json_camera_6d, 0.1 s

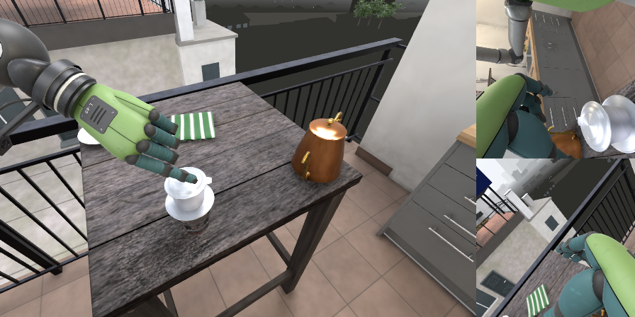R 234 -171 180, -83 -11 55, 51 -55 66, 96, tips 15 -12 123, 21 106 124, 4 106 125, -13 107 122, -28 104 102. L -109 2 357, 48 32 82, -68 -46 57, 72, tips 15 12 123, 15 -106 124, 6 -44 74, -10 -40 66, -21 -39 60. Camera 457, 0 -73 -69
{"right": {"position": [0.234, -0.171, 0.180], "rotation": [-0.229, -0.828, -0.512, 0.515, -0.550, 0.658], "gripper": 0.096, "thumb": [0.015, -0.012, 0.123], "index": [0.021, 0.106, 0.124], "middle": [0.004, 0.106, 0.125], "ring": [-0.013, 0.107, 0.122], "little": [-0.028, 0.104, 0.102]}, "left": {"position": [-0.109, 0.002, 0.357], "rotation": [-0.557, 0.831, 0.005, -0.679, -0.458, 0.574], "gripper": 0.072, "thumb": [0.015, 0.012, 0.123], "index": [0.015, -0.106, 0.124], "middle": [0.006, -0.044, 0.074], "ring": [-0.010, -0.040, 0.066], "little": [-0.021, -0.039, 0.060]}}

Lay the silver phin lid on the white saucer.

{"right": {"position": [0.234, -0.171, 0.180], "rotation": [-0.229, -0.828, -0.512, 0.515, -0.550, 0.658], "gripper": 0.096, "thumb": [0.015, -0.012, 0.123], "index": [0.021, 0.106, 0.124], "middle": [0.004, 0.106, 0.125], "ring": [-0.013, 0.107, 0.122], "little": [-0.028, 0.104, 0.102]}, "left": {"position": [-0.110, 0.009, 0.359], "rotation": [-0.585, 0.811, 0.015, -0.660, -0.486, 0.573], "gripper": 0.071, "thumb": [0.015, 0.012, 0.123], "index": [0.016, -0.106, 0.124], "middle": [0.006, -0.044, 0.074], "ring": [-0.010, -0.040, 0.066], "little": [-0.021, -0.039, 0.059]}}
